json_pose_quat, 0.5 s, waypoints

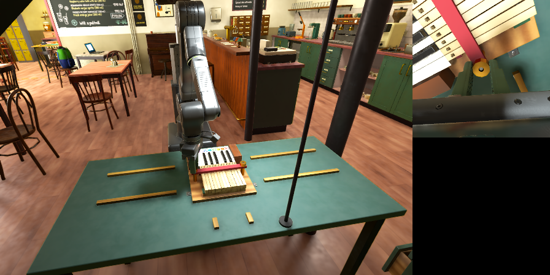R 474 -22 825, 0 0 -100, 92 -40 0, 23. Base. Camera 1131 -67 1323, -86 13 -49, 16 99 -3
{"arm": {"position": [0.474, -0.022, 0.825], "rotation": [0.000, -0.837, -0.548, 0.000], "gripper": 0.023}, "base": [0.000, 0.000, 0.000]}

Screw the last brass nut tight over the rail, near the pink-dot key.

{"arm": {"rotation": [-0.001, -0.988, -0.156, 0.003], "gripper": 0.033}}
